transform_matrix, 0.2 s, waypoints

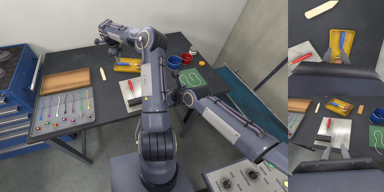R 159 435 160, -24 66 -71, 94 34 0, 30. L -14 804 123, 13 24 -96, 30 92 26, 29. Camera -13 76 671, 13 58 -81, 98 -22 0
right matrix: -0.243 0.939 -0.242 0.159 0.665 0.343 0.663 0.435 0.706 0.000 -0.708 0.160; gripper: 0.030
left matrix: -0.946 0.298 0.125 -0.014 0.320 0.917 0.237 0.804 -0.044 0.265 -0.963 0.123; gripper: 0.029

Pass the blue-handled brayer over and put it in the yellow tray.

right matrix: -0.238 0.942 -0.236 0.159 0.669 0.335 0.663 0.435 0.704 0.000 -0.710 0.160
left matrix: -0.946 0.299 0.124 -0.014 0.321 0.918 0.232 0.799 -0.045 0.260 -0.965 0.126
